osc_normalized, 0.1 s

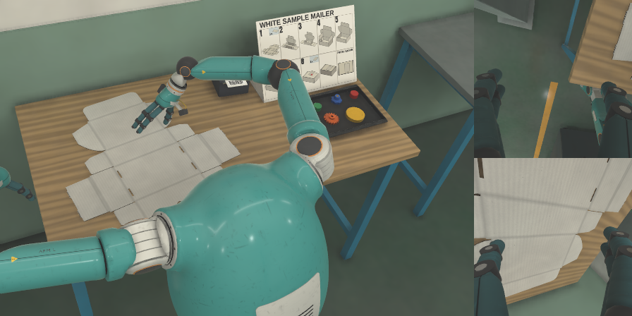R 585 -52 902, 8 50 -86, -29 84 46, 126, tips 0 -75 146, 12 74 147, -12 74 147. L 403 464 1000, 0 0 -100, 0 -100 0, 126, tips 0 75 145, 12 -74 147, -12 -74 147. Base. Camera -516 472 2123, 52 -42 -75, -54 -83 10

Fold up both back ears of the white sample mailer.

[0.006, -0.133, 0.004, -0.096, 0.029, -0.021, -1.00, 0.000, 0.000, 0.000, 0.000, 0.000, 0.000, 0.000, 0.000, 0.000, 0.000, 0.000, 0.000, 0.000, 0.000, 0.000, -1.00, 0.000, 0.000, 0.000, 0.000, 0.000, 0.000, 0.000, 0.000, 0.000, 0.000, 0.000, 0.000]
